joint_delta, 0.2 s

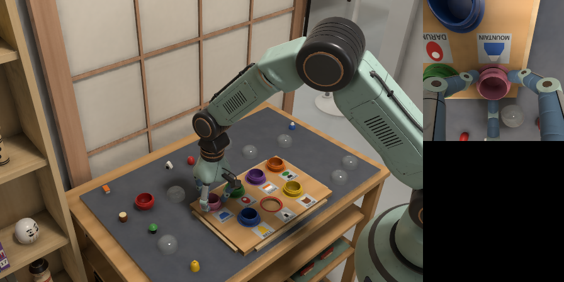R joints 66 33 103 16 40 -49, 180 -465 48, 1 -1 -100, 88 -48 1, 48, tips 0 -32 146, 27 16 146, -28 16 146. Torso joints 160. Base. Camera 727 209 861, -51 -63 -58, -78 63 0

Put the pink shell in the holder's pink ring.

R502490495496515504507t500496500i504501500m496503500
